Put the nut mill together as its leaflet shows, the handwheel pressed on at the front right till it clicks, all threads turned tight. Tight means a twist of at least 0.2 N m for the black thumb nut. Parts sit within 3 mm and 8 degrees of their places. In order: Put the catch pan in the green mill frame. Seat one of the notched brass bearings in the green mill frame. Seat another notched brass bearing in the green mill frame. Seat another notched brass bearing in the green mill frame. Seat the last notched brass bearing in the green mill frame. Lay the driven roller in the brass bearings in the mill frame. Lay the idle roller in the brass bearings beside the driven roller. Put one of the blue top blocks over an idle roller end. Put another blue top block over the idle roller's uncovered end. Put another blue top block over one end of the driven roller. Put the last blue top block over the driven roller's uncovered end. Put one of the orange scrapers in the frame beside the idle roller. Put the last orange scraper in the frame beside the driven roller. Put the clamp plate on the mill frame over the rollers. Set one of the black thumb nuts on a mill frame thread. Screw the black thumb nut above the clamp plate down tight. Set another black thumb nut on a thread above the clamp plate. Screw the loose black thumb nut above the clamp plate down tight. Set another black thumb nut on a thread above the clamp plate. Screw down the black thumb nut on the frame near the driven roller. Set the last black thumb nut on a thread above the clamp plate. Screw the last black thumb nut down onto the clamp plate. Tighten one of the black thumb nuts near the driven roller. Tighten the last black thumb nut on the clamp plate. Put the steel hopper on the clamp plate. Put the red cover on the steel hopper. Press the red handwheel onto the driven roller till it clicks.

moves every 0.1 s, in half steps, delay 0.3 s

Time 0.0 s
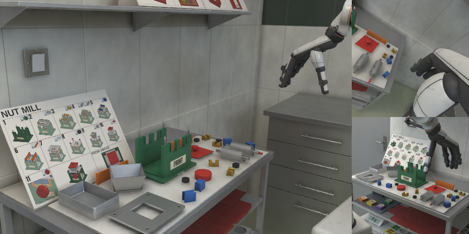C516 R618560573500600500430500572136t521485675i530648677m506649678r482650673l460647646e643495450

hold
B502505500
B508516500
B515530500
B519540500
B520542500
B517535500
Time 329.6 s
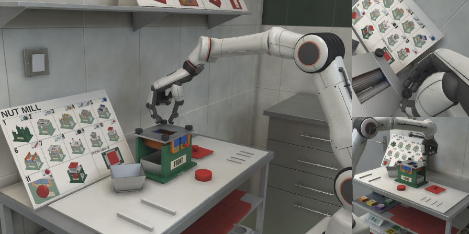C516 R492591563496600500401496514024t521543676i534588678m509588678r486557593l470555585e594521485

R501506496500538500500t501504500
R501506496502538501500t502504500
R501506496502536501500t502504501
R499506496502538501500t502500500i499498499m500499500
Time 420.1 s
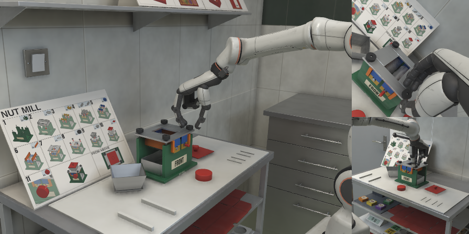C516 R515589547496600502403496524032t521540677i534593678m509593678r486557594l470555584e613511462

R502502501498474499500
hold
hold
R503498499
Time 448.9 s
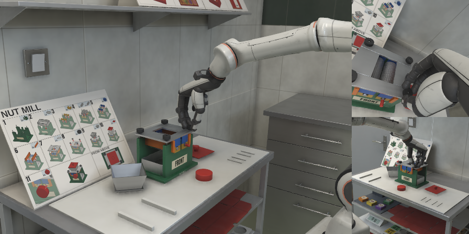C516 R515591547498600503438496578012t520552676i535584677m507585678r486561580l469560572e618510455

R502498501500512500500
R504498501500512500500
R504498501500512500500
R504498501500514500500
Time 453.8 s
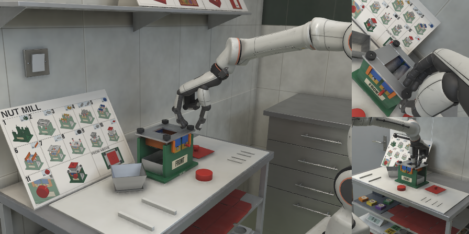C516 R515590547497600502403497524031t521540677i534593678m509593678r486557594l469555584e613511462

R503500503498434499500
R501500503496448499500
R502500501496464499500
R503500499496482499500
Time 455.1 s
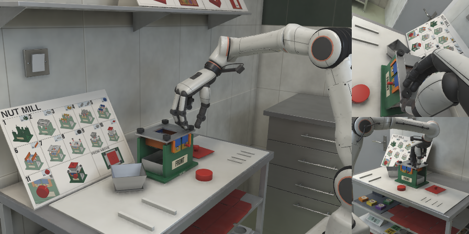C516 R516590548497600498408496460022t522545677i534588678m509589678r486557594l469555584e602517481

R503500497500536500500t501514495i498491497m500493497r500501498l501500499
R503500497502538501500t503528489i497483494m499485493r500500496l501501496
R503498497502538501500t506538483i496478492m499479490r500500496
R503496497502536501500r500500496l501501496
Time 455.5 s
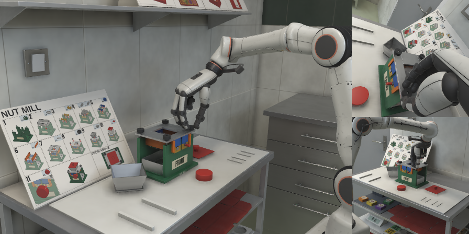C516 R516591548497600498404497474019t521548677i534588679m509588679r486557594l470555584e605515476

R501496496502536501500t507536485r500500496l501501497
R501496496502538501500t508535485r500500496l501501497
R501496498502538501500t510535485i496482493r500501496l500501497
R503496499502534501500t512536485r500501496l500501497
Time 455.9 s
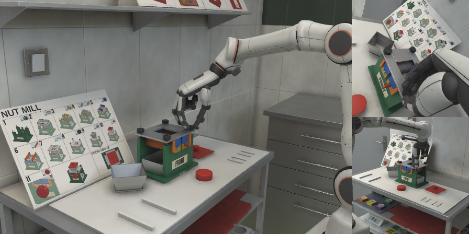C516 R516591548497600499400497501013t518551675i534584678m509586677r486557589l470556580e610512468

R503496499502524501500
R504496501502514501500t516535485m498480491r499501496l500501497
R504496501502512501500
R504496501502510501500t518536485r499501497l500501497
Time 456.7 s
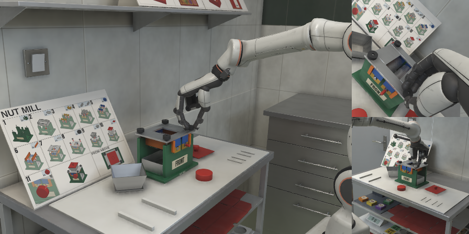C516 R516591547496600501406496534011t513552675i535582677m508587678r486559580l469559573e615511460

R504496501502510501500
R503496503502512501500t521536485i495484494
R503496503500512500500
R503496503500512500500t523536484m499478490
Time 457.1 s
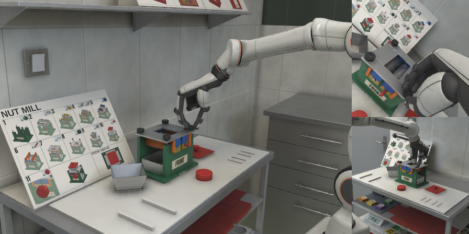C516 R516591547497600500409497541011t514552675i535581677m508587678r486560579l469559572e615511459

R503496503500512500500
R503496503500512500500
R503496503501514498500t525537483m500478489
R503496503503514499500
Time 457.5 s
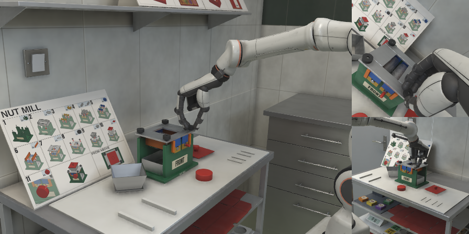C516 R516591546496600501411496546011t513552675i534581677m508587678r486560579l469559572e616511458

hold
hold
Rt526537483i495484493m498476488
hold
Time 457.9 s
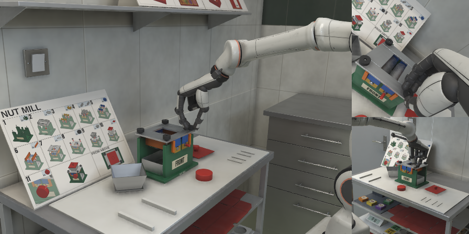C516 R516591546497600502415497552011t513552675i534581677m509588678r486560579l469559572e617510457

hold
R504496506500508500500
R504496506500512500500
R504496506500514500500
R504496506500514500500
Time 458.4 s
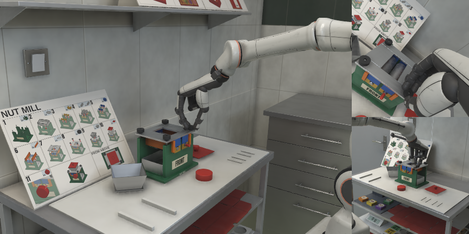C516 R515591546497600502415497553011t513552675i534581677m508588678r486560579l469559572e617510457

R504496506500516500500
R504496506502516501500
R511496506501514498500t491522490i498486495m500480492
R513496500501512498500i498483494
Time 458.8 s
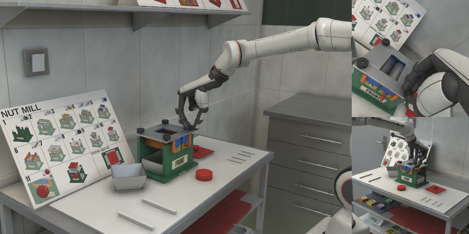C516 R515591546496600501419496559000t536564671i533579676m508587677r486560579l469559572e617510456

R512498496501510498500t488513495
R511498498501510498500t489514494i497481493m499483492
R511500498498510499500
R511500498498510499500m499482491
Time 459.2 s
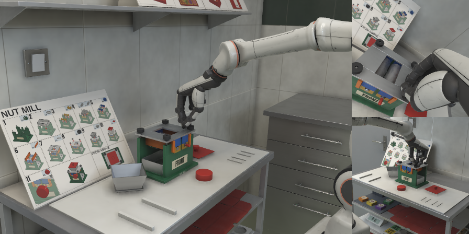C516 R514591547497600502424496565000t538573668i532583678m508584677r486560579l469559572e618510455

R511500498501510498500t489515493i498479492m500482492
R510500497501510498500
R510502497499510497500
R510502495499510497500i496478492m500483492
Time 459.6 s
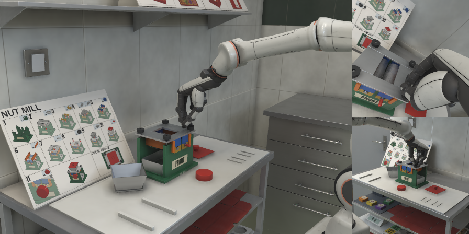C516 R515590547496600503429496570000t538573669i533583678m507582677r486560579l469559572e618510455

R510502495499510497500
R510502495499510497500t488516492
R508502495499510497500m499482491
R510502495498508499500
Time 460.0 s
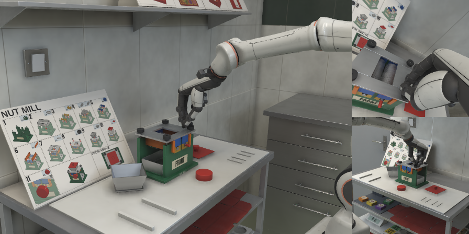C516 R515590547497600503434495575000t539573669i533583679m508582677r486560579l469559572e618510455

R510504497498506499500t488517492
hold
hold
Rt491516492
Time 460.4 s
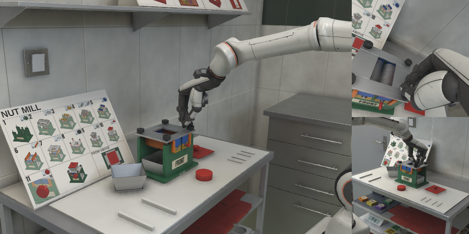C516 R515590547496600503439495579000t538572669i533583679m508582677r486560579l469559572e618510454

Rt488506497i498485494m500489494r500499502l501499502
R510504495t489484505i500499498m501501499r500498509l501497508
Rt487469507i501509499m501510500r500498508l500498508
Rt487468508i500509500m501511501l501498509
Rt485470507m500510501r500500503
Rt487483502m500504500r500500503l501499504
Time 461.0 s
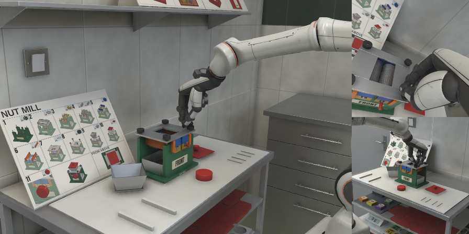C516 R515590547497600503439495579000t538570669i533584678m509584677r486558585l470557577e618510454

Rt494497500i500501500r500500503
Rt499503499m500498500r500500503
Rr500500503
Rr500499502
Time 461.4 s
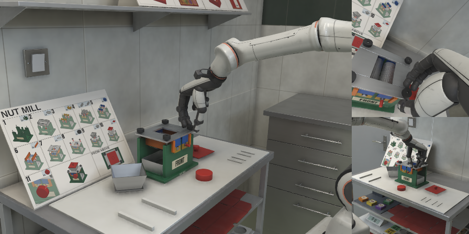C516 R516591547497600503439496579036t520535677i533592678m509594678r486558590l470556584e618510454

Rr500499502
R502496501t500501500
hold
hold
hold
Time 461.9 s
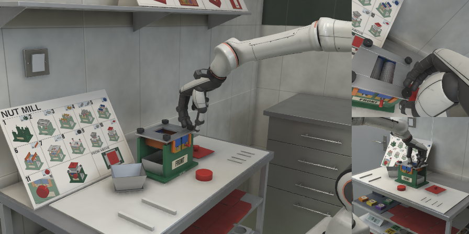C516 R516591547498600503439496579032t521540676i533592678m509592678r486557594l470556584e618510454

R501498498
R501492498500496500500
R501488498500488500500
R502492501500474500500
R504498501500460500500
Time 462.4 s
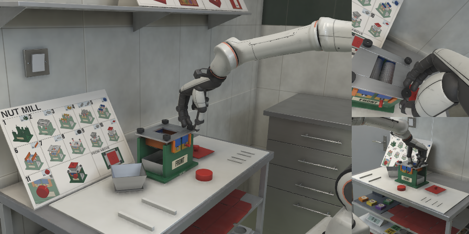C516 R516590547498600503439496579031t521540676i533592678m509592678r486557594l470556584e618510454

R504498501500454500500
R504498501500454500500
R501498503497454501500
R501500503497450501500
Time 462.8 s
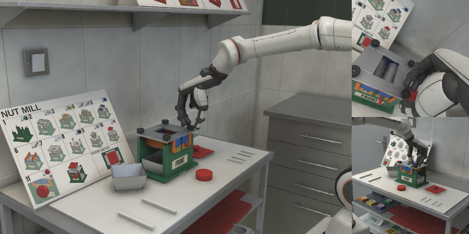C516 R516589547498600502423497563031t521540676i533592678m509592678r486557594l470556584e618510455

R503500503499444502500
R503502503499440502500
R501502503497436501500
R501504503497438501500
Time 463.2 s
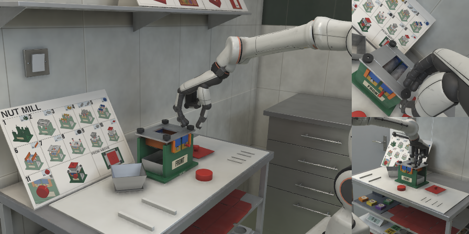C516 R516589547498600502405497531031t521540676i533593678m509592678r486557594l470556584e614511461

R501504503497452501500
R502502501496468499500
R503500499496484499500
hold
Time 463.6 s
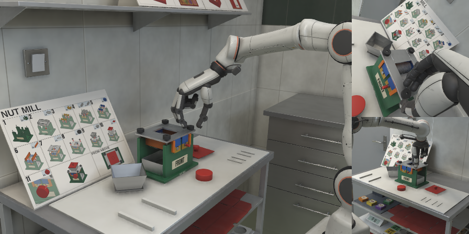C516 R516590548496600501401496487031t521540676i533593678m509592678r486557594l470556584e607514473

R503498499
hold
R501492498
R501474498
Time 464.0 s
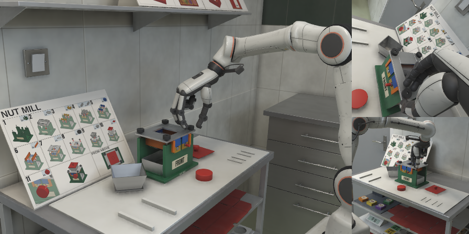C516 R516590548497600499403496476031t521540676i533593678m509592678r486557594l470556584e605515476

R503462499
R503474499
R503492499
hold
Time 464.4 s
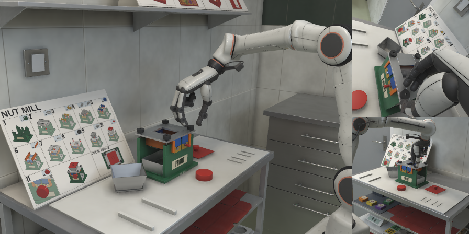C516 R516585548496600498403496476031t521540676i533593678m509592678r486557594l470556584e606515475

hold
Ri500501500
Rt500492502i500511503m499493495
Rt499473504i496531504m498475474
Rt501460502i494541501m499471451
Rt501458498i489542495m501480444
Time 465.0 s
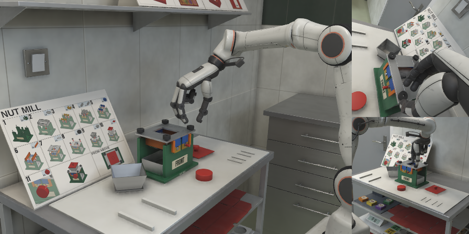C516 R516585548497600498403496476033t521539677i533595679m509591677r486557594l470556584e606515475

Rt501468495i492527494m501494462
Rm501498482
Ri498503499m501498491
Rm501500492
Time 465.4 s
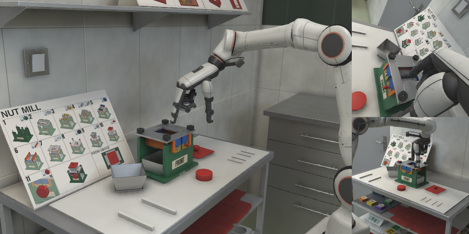C516 R516585548497600498403496476090t522492677i523645678m508562617r486557594l470556584e606515475

R500496500504502499500t499504501i499497501m500501494
R492490504515506501500t500510502i500492502
R478486507526510503500t500515501i500490501
R461486514540516502500t500513500i500489500
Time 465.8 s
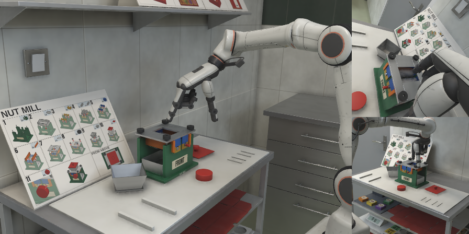C516 R516585548497600499403497477098t522485675i521648677m509562606r486557594l470556584e606514475

R448494521551522501500t500509500i500489500
R439500529558524504500t500510500i500488500
R437502528558522504500t500513500i500487500
R451502518545516504500i500488500
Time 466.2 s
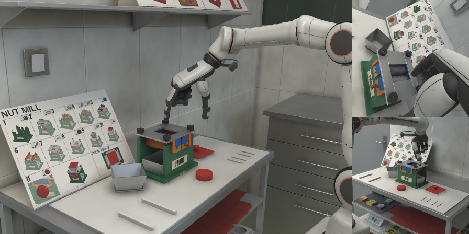C516 R508583553498597525401502488075t522501677i521633678m509562605r486557594l470556584e608512467

R466504513535512504500t500510500i500488500
R474506512530510505500t500510500i500487500
R475508510528508504500t500510500i500488500
R478512507525508501500t500509500i500488500
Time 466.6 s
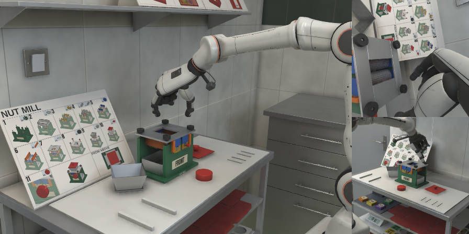C516 R497584560504584555400502503054t522514677i521617678m509562605r486557594l470556584e608512463

R483516505522508499500t500509500i500488500
R489514502519506500500t500509500i500489500
R496506501t500510500i500495500
Rt500501500i500497500
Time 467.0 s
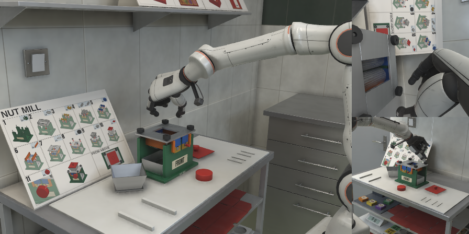C516 R493586562507573568400501510035t522526677i522602678m509562605r486557594l470556584e605512463

Rt500512498i501486497m500500498r500500497l500500498
Rt500503500i500498500m500501500r499500500l500500501
Rt500508499i500494499r500500499l500500499
R502504501t500499501i499506502m500500502r500500501l500500501
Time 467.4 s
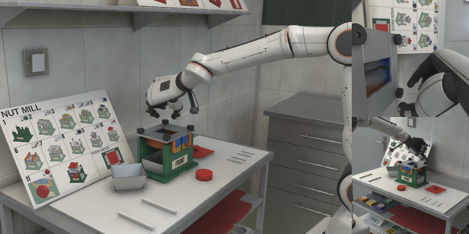C516 R492587562508570571401500511023t522534677i522594678m509562605r486557594l470556584e605512462

R502520501500498500500
R502528501i499504500r500500501
R502516501502498501500
R503502499
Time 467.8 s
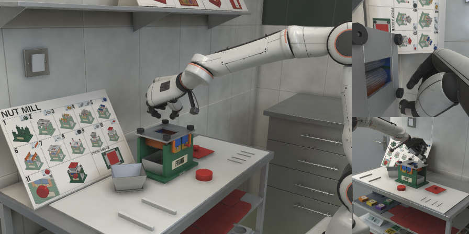C516 R492589562507570571401500510018t521539677i522594678m509562606r486557593l469556584e604512463

hold
hold
R503500499t500506500i500497501
R503502499498500499500
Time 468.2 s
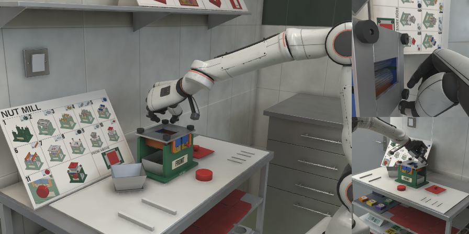C516 R492591562507569572400500509019t521538677i522595678m509562606r486557594l469556584e604513463

Rt500506500i500496500
Rt500505500i500493500
Rt500500499i500493500
R502498501499504502500
R500500500500516500500t500501499
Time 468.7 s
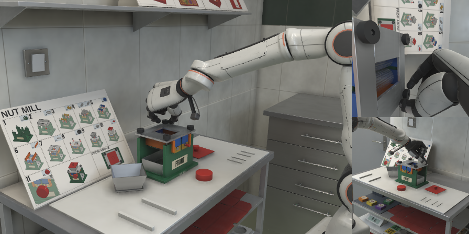C516 R492592562507570571400501509012t522544677i522591678m509562606r486557594l469556584e604513463

R497500501500530500500t501516496i502485495m500500498r500500498l501500499
R495498502500536500500t502530491i505471489m500499495r500500496l501501496
R497498503500536500500t505540485i508461482r500500496
R497498501502530501500t507540484i507463483m500500495r500500496l501501496
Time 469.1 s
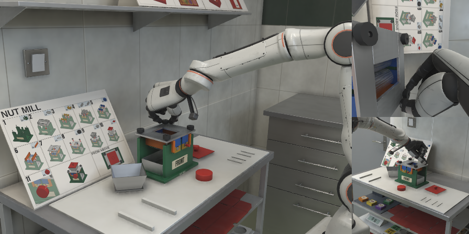C516 R492592562513570570401500517010t521544676i522587679m509562606r486557594l469556584e601513464

R499498502503524499500t508541484m500500495r500500496l501501497
R501496503501520498500r500500496l501501497
R503498503501518498500m500500496r500501496l500501497
R504498501500512500500i506465484m500500496r500501496l500501497
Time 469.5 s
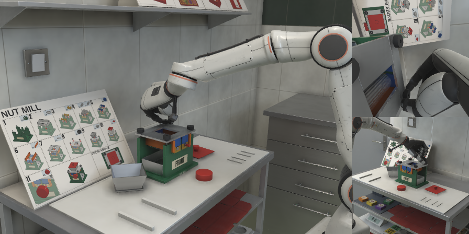C516 R491592562528570565408500540007t518544676i523584678m509561600r486557589l470557580e593516466

hold
Rt509542483m500500496r499501496l500501497
Rt510542483m500500496l500501497
R506498502501502498500
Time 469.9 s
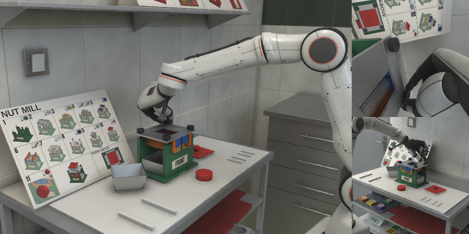C516 R491592562535570562413500549007t518544677i522584678m509562595r486558584l470558576e590517467

R506498502501510498500m500501497r500502498
R503498503500518500500
R503498503500522500500t510542483i507465485m500502499r500502499l500500499
R503498503500522500500
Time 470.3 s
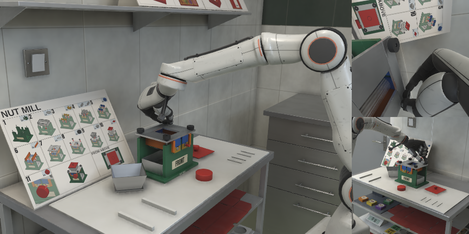C516 R491592563536570562413500550007t519544677i522584678m509562591r486558581l469559573e589517467

R503498503501522498500
R503498503501522498500
R504500506501522498500
R506500506500522500500
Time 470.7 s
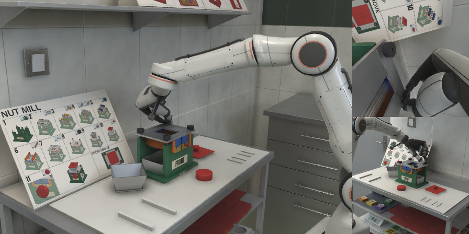C516 R491592563544570556422500562008t519545677i522584678m509564589r486560580l469559572e583521469

hold
hold
hold
R508500503501510498500t511540483r499501499
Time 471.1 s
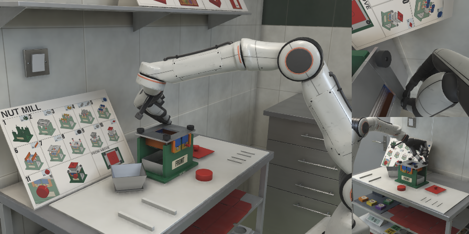C516 R490592563552570549432500573007t519546676i522585678m509564589r486560580l469559572e577524470

R507500505501520498500
R505500504500524500500
R503500503500522500500
R503500503500522500500
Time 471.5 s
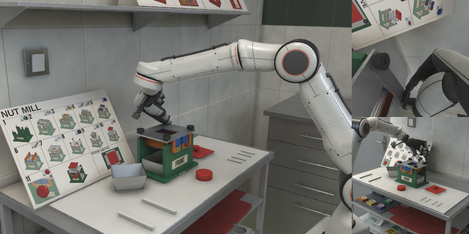C516 R491592563555570546435500576007t520546676i522585678m509564589r486561579l469559572e574526471

R503500503500522500500
R503500503499522497500
R503500503499520497500
R504500501500514500500
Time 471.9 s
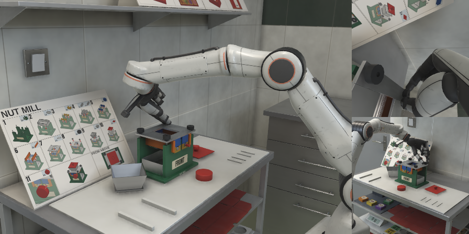C516 R491592563561570537448499586006t520547676i522585678m509564589r485561579l469559572e567532474

hold
hold
Rt509531489i505473490
Rt503511497i501491497
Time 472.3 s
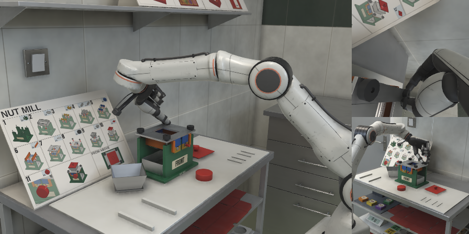C516 R491592564565570530458500591006t520547676i522585678m509564589r485561579l469559572e562537476

Rt500499500i500501500
Rt500499500i499501500
Rt501498500i500501500
Rt501498500i500501500
Rt501494500i499504499m500499502r500499502l500499502
Rt502491500i499508499m500501505
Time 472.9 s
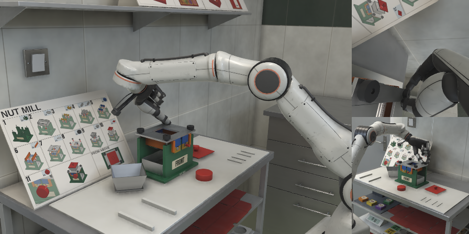C516 R491592563565570530459500591010t519545676i522588678m509564589r485561579l469559572e562537476

Rt502490500i499508499m500498509r500497509l501497507
Rt503492500i500504500m499499505r500498506l501499504
Rt503495501m499497507r501496507l502498508
Rt504498501m500498506r501498505l501499506
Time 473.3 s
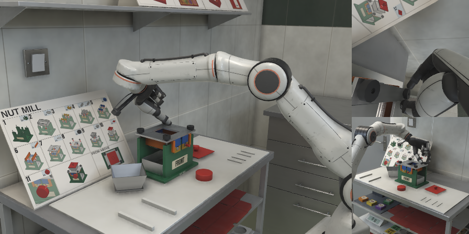C516 R491592563565570530459500591020t519538676i521595677m510564594r486559582l468558575e562537476

R504498499500498500500
R505496498500486500500t504500501m500500503r500500503
R506496496500472500500m499501502r499501502l501500502
R508496495502466501500t503502500m499501502
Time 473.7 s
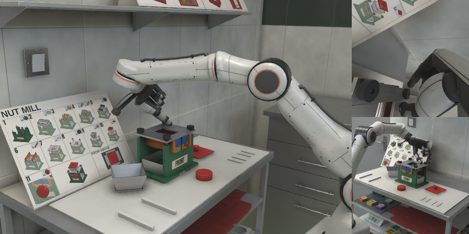C516 R491592563565570530458500591022t520535676i522596678m509560602r487556591l470556583e562537476

R508498495501464503500m500501502r500501502
R506498494499464502500t501502500m500501502r500501501
R508498495499464502500t500502500
R508498496499464502500t500502500m500501501
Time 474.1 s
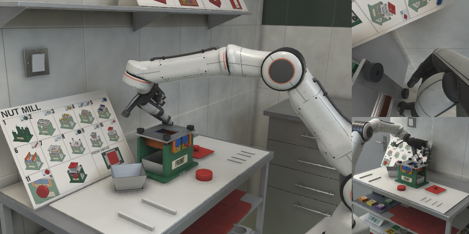C516 R491591563558569544439500579022t523535677i522596678m509561604r486556593l470556585e572527472

R508498495499464504500t500502500
R508498495499464504500t499501500
R510498497499464502500t499500500
R510498497499464502500t498500500
